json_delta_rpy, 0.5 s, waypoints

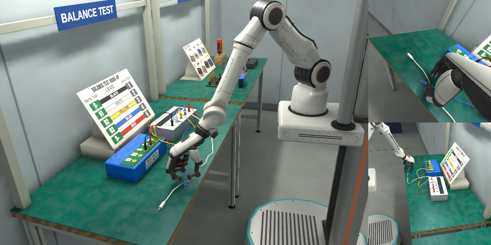R 535 410 24, -8 21 -98, 95 30 -1, 6, tips 24 47 154, 25 87 157, 9 62 105, -14 57 94, -30 56 85. Base. Camera 229 1411 756, 26 -87 -42, -96 -26 -5

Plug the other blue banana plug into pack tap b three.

{"arm": {"position": {"x": -3.7, "y": 16.9, "z": -27.6}, "rotation": {"roll": 0.1, "pitch": -0.5, "yaw": 0.4}, "thumb": {"thumb_x": -0.1, "thumb_y": -0.8, "thumb_z": 0.0}, "index": {"index_x": 0.0, "index_y": -0.7, "index_z": -0.2}, "middle": {"middle_x": -0.2, "middle_y": 0.4, "middle_z": -0.3}, "little": {"little_x": -0.5, "little_y": 0.1, "little_z": -0.5}}, "base": {"forward": 0.1, "left": 0.1, "turn_left": 0.0}}
